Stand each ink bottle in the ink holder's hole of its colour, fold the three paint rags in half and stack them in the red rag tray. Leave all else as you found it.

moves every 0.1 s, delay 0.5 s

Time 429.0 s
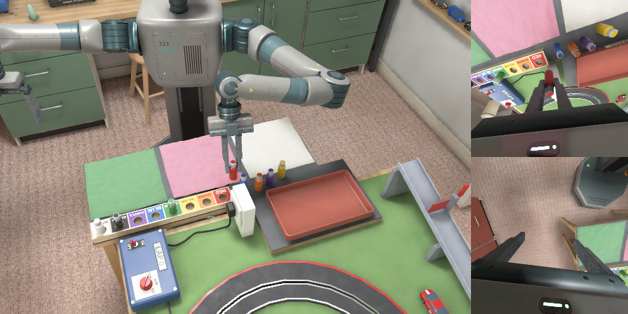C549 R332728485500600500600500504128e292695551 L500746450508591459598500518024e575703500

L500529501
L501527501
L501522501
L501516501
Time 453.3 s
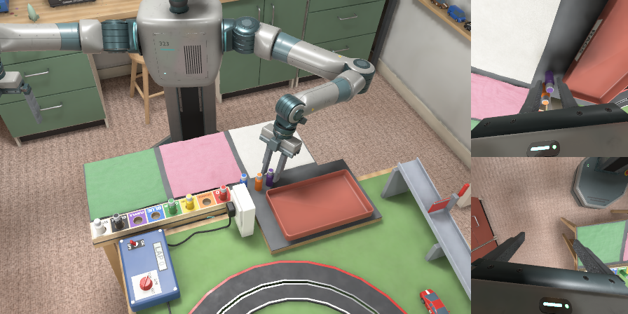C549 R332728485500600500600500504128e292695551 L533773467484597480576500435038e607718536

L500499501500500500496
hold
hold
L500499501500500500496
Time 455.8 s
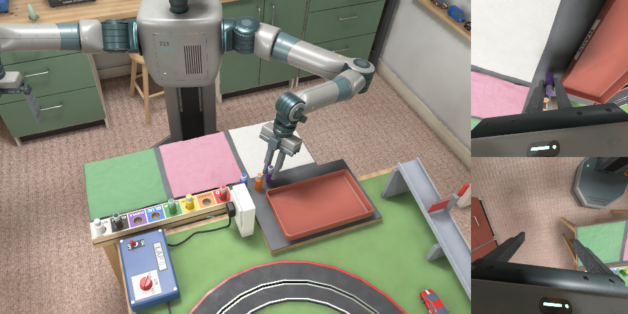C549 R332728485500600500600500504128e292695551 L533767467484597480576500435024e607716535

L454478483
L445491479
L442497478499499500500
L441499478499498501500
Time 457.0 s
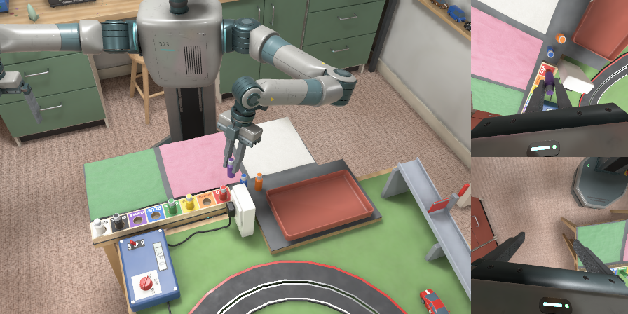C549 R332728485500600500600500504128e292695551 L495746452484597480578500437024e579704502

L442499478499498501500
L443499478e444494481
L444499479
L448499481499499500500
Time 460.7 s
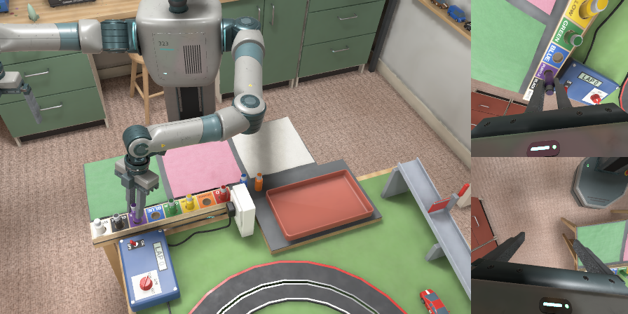C549 R332728485500600500600500504128e292694551 L428766425485596479582500442024e513711480

L501506501
L501506501
L501506501
L501506501
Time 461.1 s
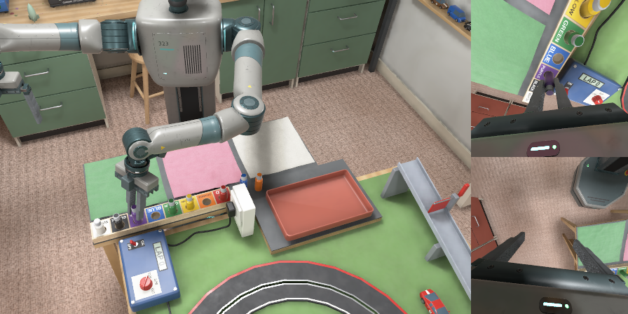C549 R332728485500600500600500504128e292694551 L427768425485597479581500441024e512712480

L501506501
L501504501
hold
hold
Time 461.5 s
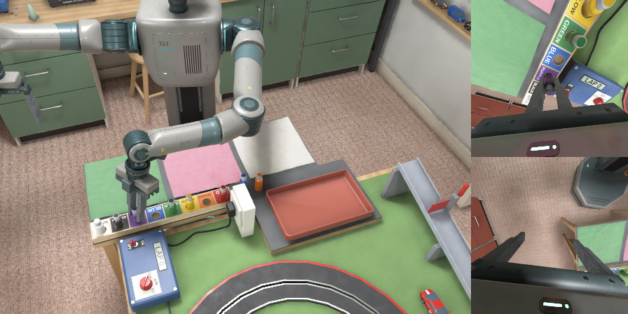C549 R332728485500600500600500504128e292694551 L427771425485597479581500441024e512713480

L501500501500500500511
hold
hold
hold
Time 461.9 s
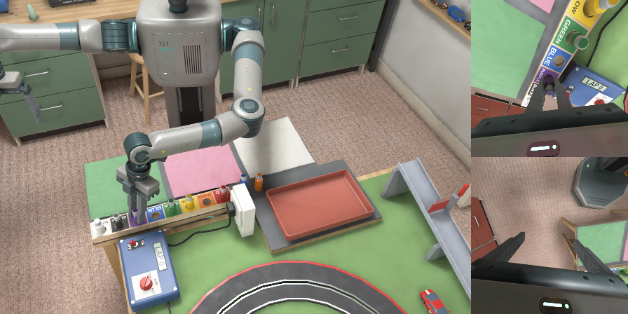C549 R332728485500600500600500504128e292694551 L428772425485597479581500441024e512714480

hold
hold
hold
hold
L500489501
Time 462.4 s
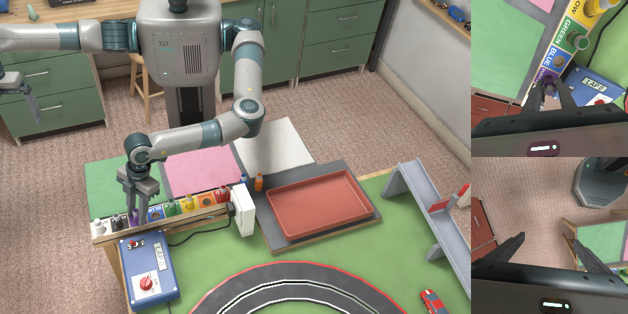C549 R332728485500600500600500504128e292694551 L428773425485597479581499441035e512715480

L501476501
L501458501
L504447502e499469501
L514446507e509467501
L528453512
L544470518501501500500
L555484521502502499500
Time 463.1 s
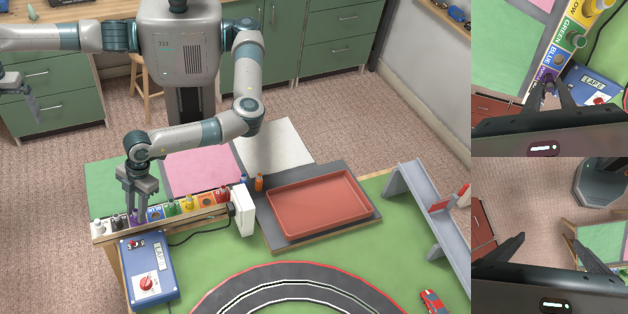C549 R332728485500600500600500504128e292694551 L428767425485597479581499441035e512711480

L560494523
L562499524502502498500
L562500525502502498500
L562500526503503498500e558504515
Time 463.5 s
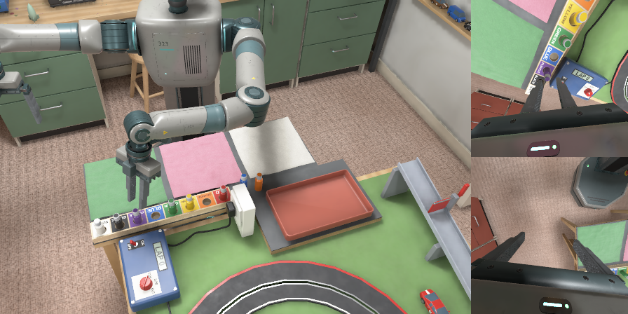C549 R331728485500600500600500504128e292695551 L434751428485597479581499441035e519702480

L562500525e556503517
L562500525503503499503e555501520
L562500525503502499500
L562500525503502498500
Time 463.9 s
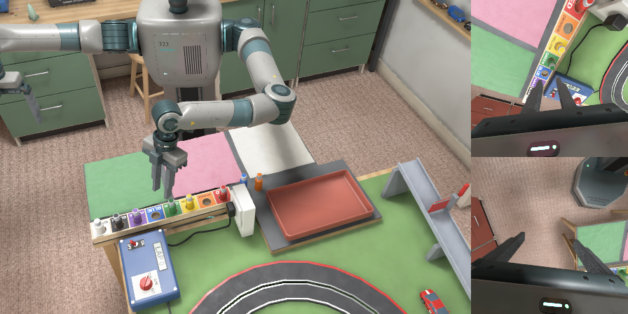C549 R332728485500600500600500504128e292695551 L454750435486597480580499439035e539703483

L562499525503502498500
L562500525502502498500
L561500524502502499500
L559499523502502499500
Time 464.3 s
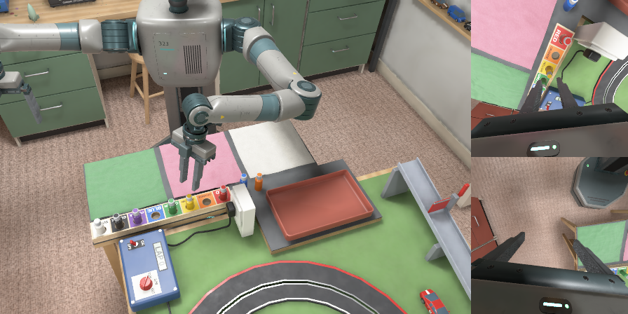C549 R332728485500600500600500504128e292694551 L471750442487598483578500437038e553704488

L556499522502502499500
L552500521502502498500
L547501519502502498500e532499529
L543502518e529500528
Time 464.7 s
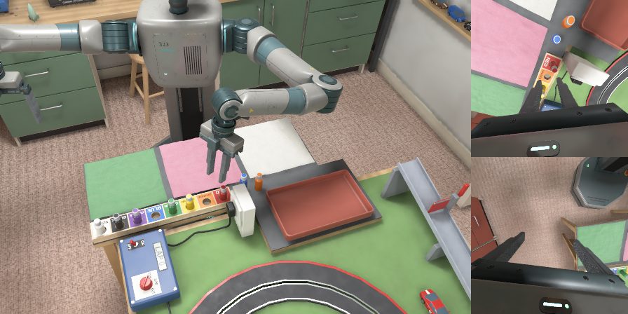C549 R332728485500600500600500504128e292695551 L494750451488598485576500435038e575705499

L538508515502501499500
L532515513501501499500
L522521509
L513523506
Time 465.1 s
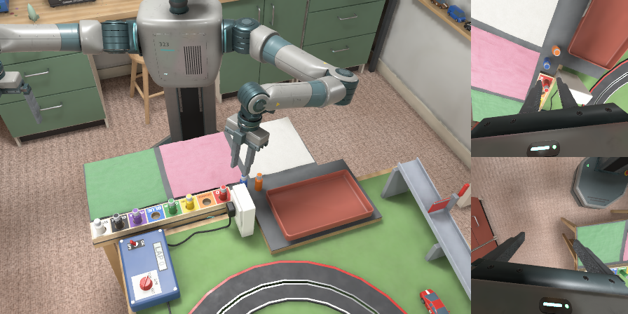C549 R332728485500600500600500504128e292695551 L511750458489599488575500434038e588707510

L506520503
L503514502
L501508501
hold
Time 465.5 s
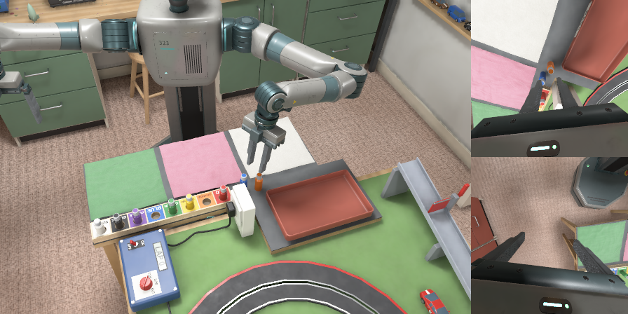C549 R332728485500600500600500504128e292694551 L521753462490599489574500433038e594707517

hold
hold
L501499501
hold
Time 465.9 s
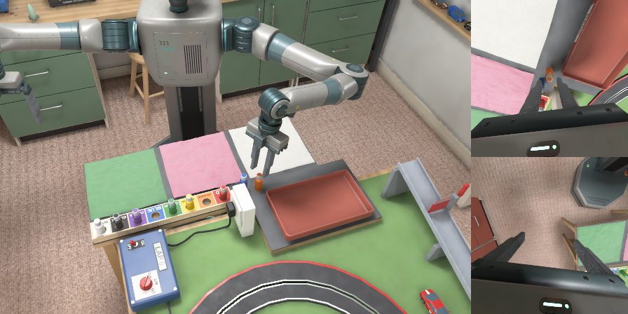C549 R332728485500600500600500504128e292694551 L523760463490599489574500433038e597711520

L501500501
L501502501501500500500
L500504501
L500506501
L500507501
L501507501
L501507501
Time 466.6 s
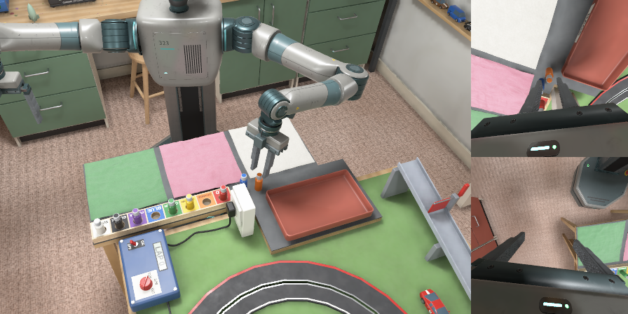C549 R332728485500600500600500504128e292694551 L523761463490599489574500433038e597711520

L501507501
L500507501
L500507501
L500506501
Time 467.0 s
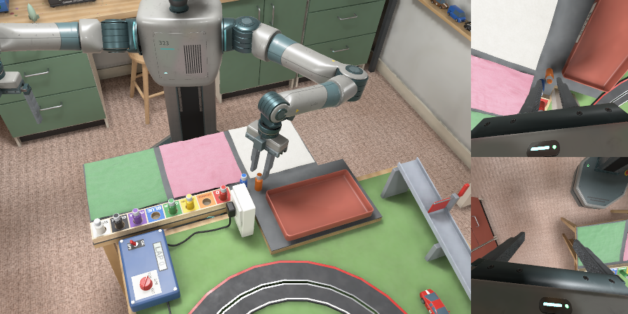C549 R332728485500600500600500504128e292694551 L523763463490599490574501433038e597713520

L501507501
L501507501
L501507501
L500507500
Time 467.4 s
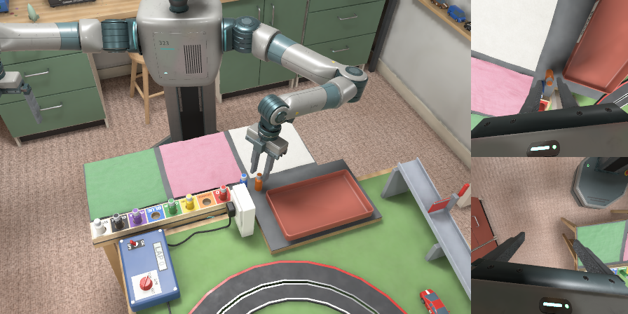C549 R332728485500600500600500504128e292694551 L523766463490599490574500433038e597714520

L500507500
L500507501
L501507501
L501507501
